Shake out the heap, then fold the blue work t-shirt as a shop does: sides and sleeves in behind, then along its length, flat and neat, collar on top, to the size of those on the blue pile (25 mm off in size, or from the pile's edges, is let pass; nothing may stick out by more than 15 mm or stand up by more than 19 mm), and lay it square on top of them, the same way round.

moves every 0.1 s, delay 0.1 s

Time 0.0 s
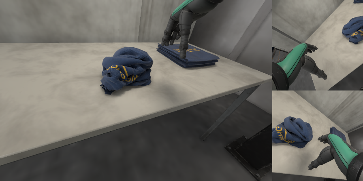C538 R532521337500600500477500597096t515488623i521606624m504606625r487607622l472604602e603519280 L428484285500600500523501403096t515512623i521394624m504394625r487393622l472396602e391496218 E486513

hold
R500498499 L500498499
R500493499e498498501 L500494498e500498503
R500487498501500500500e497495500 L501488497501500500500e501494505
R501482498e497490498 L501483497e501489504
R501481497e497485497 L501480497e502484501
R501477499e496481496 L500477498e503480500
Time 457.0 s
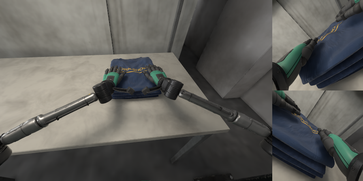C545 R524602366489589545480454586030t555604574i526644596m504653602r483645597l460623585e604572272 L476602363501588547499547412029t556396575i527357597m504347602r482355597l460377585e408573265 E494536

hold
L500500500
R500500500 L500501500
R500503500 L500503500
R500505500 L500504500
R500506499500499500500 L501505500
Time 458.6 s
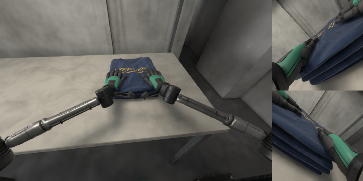C545 R524609366489589545479454586030t555604574i526644596m504653602r483645597l460623585e603574271 L477609363501588547499547412029t556396575i527357597m504347602r482355597l460377585e409576264 E494536

R500507500 L501506500
R500506500 L501506500t499500499
R499506500 L501506500
R499507500t501500500i501499501m501500501 L501506500
R500508500 L500507500t501500500
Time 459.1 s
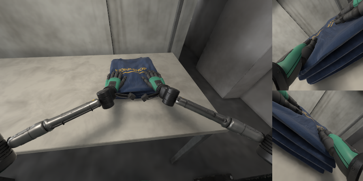C545 R523612366489588546479453586030t555604574i526644596m504654601r483645597l460623585e602576271 L478611364501588547500547412029t554396574i527357597m504347602r482355597l460377585e410576265 E494536

R500508500 L501508500t500500501
R500508500m500498502r499500501 L501509500t501500501
Lt501501501
Rr500499502 Lt502501501
Lr501501501
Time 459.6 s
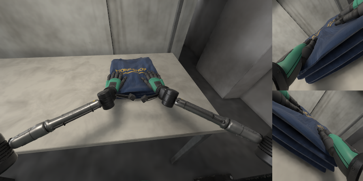C545 R523613366489588547480452585030t556604574i527644596m504655601r482646596l460623585e601577271 L478612364501588548500548412029t555395574i526356596m504346602r482354597l460377585e410577265 E494536

Rt500500501i500498502m501497502r500498503
Rr500498502 Lt501501501r501502502l500500501
Rm501497503
Rt498500500m500498503
Rt499500500m500498503r501498501 Lt500501501l500500499
Ri501499502r501498501 Li501501501
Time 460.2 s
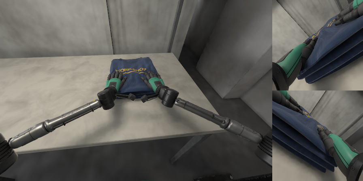C545 R523613366489588547480452585030t555604575i527643596m505653601r482644599l460623585e601577271 L478612364501588548500548412030t556396574i526356596m504346602r482355597l460377585e410577265 E494536

Rt501500500r501498501 Lm501501501
Rr501498500 Ll500499499
Rt501500500r501499499 Ll500499498
Rr501501496 Ll500499498
Ri500498502 Lt501501501l500499497
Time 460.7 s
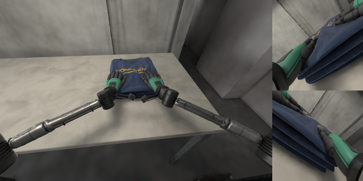C545 R523613366489587547480452585030t556604574i527644597m504653602r482644598l460623585e601577271 L478612364501588548500548412029t555396574i527356597m505347602r483355597l460377585e410577265 E494536

Rt501499500r500499500 Lm500500501l500499498
Rm500498503 Ll499498496
Rt500500501 Li500501501r499502502l499498496
Rr500499502 Lm500500499l499497495
Ll499497494
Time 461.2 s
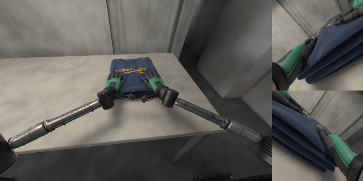C545 R523613366489588547480452585030t556603574i527643597m504654602r483644596l460623585e601577271 L478611364501588548500548412030t555396574i527357597m505346602r483355597l460377586e410577265 E494536

Rr500499503 Lm500499498r500501502l499497493
Rm500497503r500498504 Lm500499498l499496492
Ll500499497
Rt500501500r500499502 Lm500499497l500501502
Lr500501501l501503505
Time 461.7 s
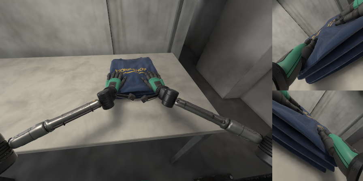C545 R523613366489588547480452585030t556604575i527643597m504653602r482644598l460623585e601577271 L478611364501588548500548412029t555396574i527357597m505347603r482355598l459373578e410577265 E494536

Rt499501499 Lm500498496l500502504
Rt498501500i500498501r501499501 Lt500501501m500498496l501502504
Rt499501500 Li500500501m500498495
Lt499500501m500497493r500501501
Lm500496492l500502501
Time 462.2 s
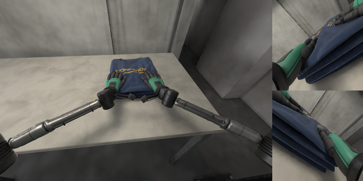C545 R523613366489588547480452585029t556604574i527643597m504653602r482645597l460623585e601577271 L478611364501588548500548412030t554396574i527356596m505346601r482355598l460376584e410577265 E494536

Ri501499502 Lt499500500i499500500m499500500
L500507500500500501500t498500500i500499499m500502504
Rt499500501m501497503r500499501 Lt498500500m500502504
Lt498500501m500502504
Ri500499502 L500507500499500501500t500500501i500500499l500500501
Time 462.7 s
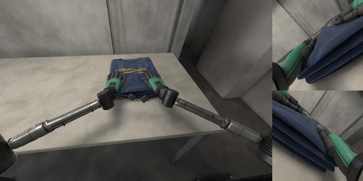C545 R523613366489588547480452585029t556604574i527643597m504653602r483645597l460623585e602577271 L478611364502588548500548412030t552395574i527355596m504345600r482355597l460378585e410577265 E494536

hold
Rt501499500 Lt499500501i500500499
Ri500499501 Lt499500500i501500498
Rt500499500i500500499m500498503 Li501500498
Ri500499500 Li501500497
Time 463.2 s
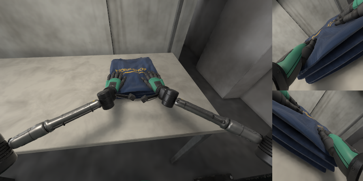C545 R523613366489588547480452585030t556604574i527644597m505653602r482645597l460623585e601577271 L478611364501588548499548412028t551395574i526357598m504346602r482355597l460377585e410577265 E494536

Ri500498501r500498502 Li501499496l501500500
Rt499501500i500498502 Lt500500501i501498495m501501500r501502501
R501507500498500499500 L500508500498500501500i500500498
R501509500497500499500 L500509500t500501501i500499500
R501509500496500499500t500500501r500499502 L499510500497500501500l500501501
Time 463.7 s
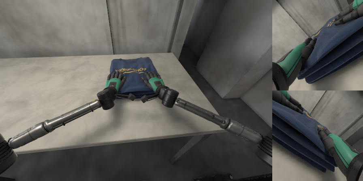C545 R523613366489588547479452585030t555604574i527643596m504654602r482645597l460623585e601577271 L478612364501588547499547412029t552395574i527355593m504347601r482356597l460377585e410577265 E494536

R501510499495499499500i500498503m501497503 L499511499497500501500i500500501m500501501
R502511499m501496503 L499512499497500501500i500502504m500501502
R501512500495500499500 L500512499497500501500t499500501r500502503
R501512499495500499500t501499500i500497504m501495505r501497503 L500513499496500502500t500501501i499503504m500502503
R501513499495500499500 L499514499496500502500t499500501
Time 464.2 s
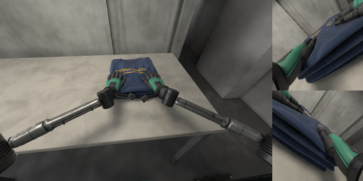C545 R523613366489589544479454586031t556604574i527645595m504655599r482646596l460623585e601577271 L478612364501589545499545411030t551395574i527355595m505345600r482354596l461377585e410577265 E494536

R502514499494499499500i500496505m501494507r501496504 L499515499496500501500i499503503m500503503r501503504
R501515499i500495505 L499515499495500501500t501501502i499503504m500503504
R501515499494500498500t501500501m501493509r501495506 L499515499t500501502m500504504r501504505
Ri500494506m501492509 Lt501501502i499504505m500505505
Rm501491510r501494507 Lm500505505r501505506
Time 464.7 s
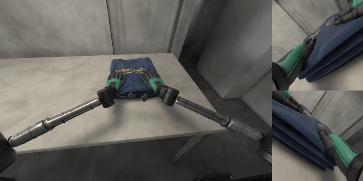C545 R523613366489590543479456587032t556604574i527645594m504656598r482647595l460623585e601576272 L478612363501590543499543410030t551394574i527355595m504345600r482353595l460377585e410576266 E494536

Ri500494507m501491510 Li499505505m501505506r501505506
Ri499493508m501490511r501493507 Lt500502502r501505506
Rr501493507 Lm501505507r501506506
Rm501490511r501493507 Lt501502502i500505505m501506507r501506506
Rt499499501i500493508m501489511r501493507 Lt500501502r501506506
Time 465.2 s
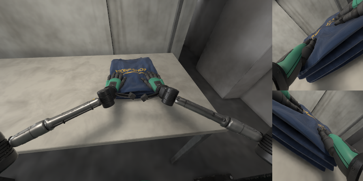C545 R523613366490590543479456587031t556604574i527645595m504655600r482646596l460623585e601576272 L478612364501590544499544410029t551395574i527356596m504345601r482354596l460377585e410576266 E494536

Rr501493508 Lt499500502i499505505m500505505l499500500
Ri500492508m501489512 Lt499501502m500506506
R501516499494500499500t500500501 Lt500501502i499505506r501505506
R501512499m501489512 L499512499t500501501l500500501
R501507500i500493508 L499507499r502506507
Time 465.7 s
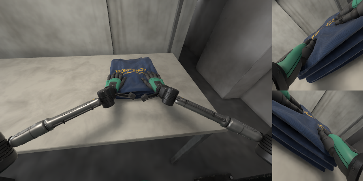C545 R523613366489589544479455587031t555603575i527644596m504654601r482645597l460623585e601576272 L478612364501590544499544410029t551395575i527356596m504346601r482355597l459377585e410576266 E494536

R501503500m501489511 L499502500l501501501
R501499500 L500498500m500506506l501500500
R501496500i500495505 L500495500l501500500
R500493500t500500499i499497503m501492507 L500492500e498492505
R500491500t501500499i499499501m501494505r500499502e502491506 L500489500i500501501m500502502r501502502
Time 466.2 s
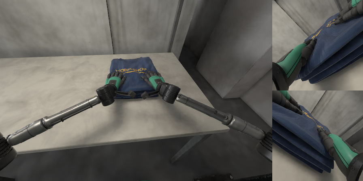C545 R523610365490591541479458588026t555604575i527640601m505650606r483641601l460623585e602574272 L478609362500591542499542409026t551396575i527359600m504350605r483358601l460377585e410575266 E494536

R500489500t500500499i499500499m500497503r499500500 L500487501t502500499m500500501r500501500
R501487500i500502497m500499500r499502498 L500486501t504500499i500497497m500497497r499497497
R500486500i501504495m499502498r500501498 L500485501i500497496m500496496r499496495
R502481501498500500500i501504496m499506494r500504495 L498481500499500500500i500497497r499496496
R504475502496501499500i500503497m499506494 L497476499496499500500t501500500m500498498
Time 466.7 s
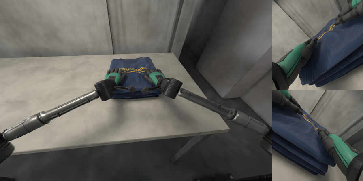C545 R524604365490592539478460589025t555604574i526640600m505646609r483639604l460623585e603571274 L478603362500592540499540408027t555396575i526358599m504349604r483357600l460377585e409572267 E494536

R506470503495501499500m500505495 L496471499495499500500t501500500i500499499m500499499
R506469502494501499500r500504495 L496470498494499500500t499500500
R507470502494501499500 L495470498494499500500
R507469502494502498500 L495470498494498500500t500500499e499483509
R506469502494502498500 L496470499494498500500t501500500
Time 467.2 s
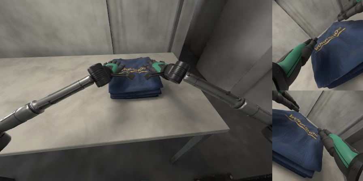C545 R526590366492595531479468592030t555604574i527643597m505653602r483640603l460623585e604565278 L476590361500595533500533405029t555396575i527356597m504347602r482355598l460377586e408566270 E494536

R506469503494501499500 L496470499494499500500
R506470503494501499500 L495471499494499500500
R507470503494501499500e497484511 L495470499495499501500
R506469502494502499500 L495470499495499501500t501500500
R507469502495502498500 L495470499494499500500
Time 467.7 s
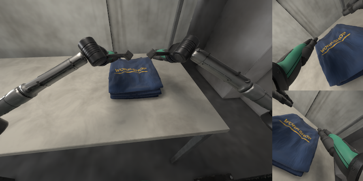C545 R529575367495598521481478596030t555604574i527643597m505653602r483641603l460623585e602558283 L473575360499597523503523403030t556396574i527356597m504347602r482355598l460377586e409559275 E494536

R504477501496501499500 L497478499
L498490499498499500500t499500500
R500499500
Lt498499500
hold
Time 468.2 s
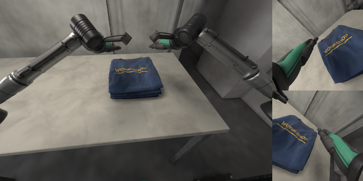C545 R531566367497599516482484597030t555604574i526643597m505653602r483641603l460623585e600554286 L472566360499598518504518402030t557397574i527356597m504346602r482355598l460377586e410554278 E494536

hold
Lt499500500
B494500500
B481500500
Lt501500500 B464500500
B450500500
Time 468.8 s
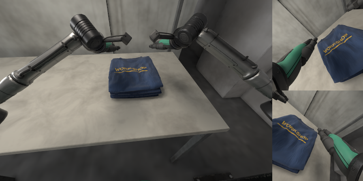C546 R531567366497599515482484597030t555604574i526643597m505653602r483641603l460623585e601553284 L472567359499599517504517402029t555396574i527356597m504346602r482355598l460377586e410554276 E494536

B443500500
B444500500
Lt501500500 B453500500
R500503504 L500503504 B468500500
Lt499500500 B486500500
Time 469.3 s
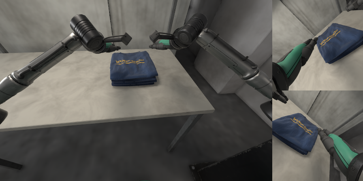C545 R531566367497599517482483597030t555604574i526643597m505653602r483641603l460623585e600554288 L472566360498598518504518402030t556396574i527356597m504346602r482355598l460377586e410554279 E494536

Rr499504496 Lt497499500
Lt496499500
Lt499500500
Rr500503496
hold
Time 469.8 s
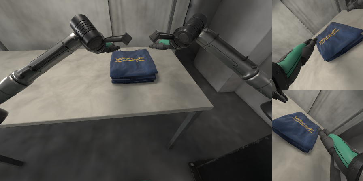C546 R531567367497599516482484597030t555604574i526643597m505653602r482643600l460623585e601554285 L472567359498598517504517402029t554395574i527356597m504346602r482355598l460377586e410554277 E494536

hold
Rr500503496
hold
hold
hold
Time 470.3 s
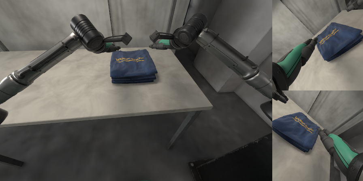C546 R531566367497599516482484597030t555604574i526643597m505653602r483643600l460623585e601554286 L472566360498598518504518402030t555396574i527356597m504346602r482355598l460377586e410554277 E494536

hold
hold
hold
hold
hold
